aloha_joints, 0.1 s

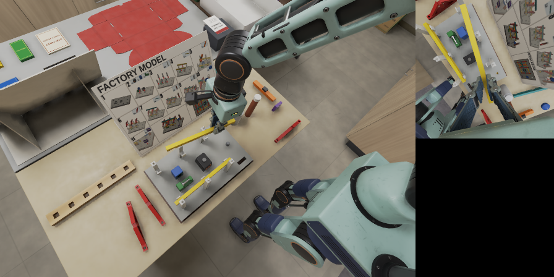R joints -12 29 13 112 -10 40 -46, 443 170 199, -1 -1 -100, 98 -22 -1, 11. Torso joints 455. Base. Camera 283 408 741, 24 -32 -92, -63 -77 10
[-0.203, 0.509, 0.231, 1.960, -0.180, 0.701, -0.809, 0.08, 0.455, 0.000, 0.000, 0.000]

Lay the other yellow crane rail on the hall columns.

[-0.265, 0.612, 0.265, 1.856, -0.235, 0.705, -0.862, 0.00, 0.454, 0.000, 0.000, 0.000]
